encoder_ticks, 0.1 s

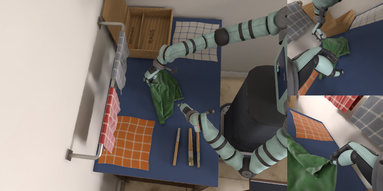R joints 62 14 -25 57 61 -62 15, 674 -21 92, 7 20 -98, 84 51 17, 0, tips 13 36 105, 20 43 106, 3 39 106. L joints 28 29 -20 111 72 -85 29, 476 103 72, -4 -22 -97, -78 61 -11, 28, tips 13 -18 105, 18 -59 105, 3 -60 105. Torso joints 237. Base. Camera 519 560 1364, 13 -37 -92, -99 -12 -9
2752,2209,1761,2692,2743,1341,2216,0,13,36,105,20,43,106,3,39,106,2365,2382,1821,3311,2866,1083,2377,28,13,-18,105,18,-59,105,3,-60,105,237,0,0,2048

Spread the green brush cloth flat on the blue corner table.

2800,2189,1766,2584,2757,1369,2171,0,14,53,98,17,32,101,4,34,103,2370,2374,1807,3324,2830,1062,2427,29,13,-18,104,18,-60,105,3,-60,105,237,0,0,2048
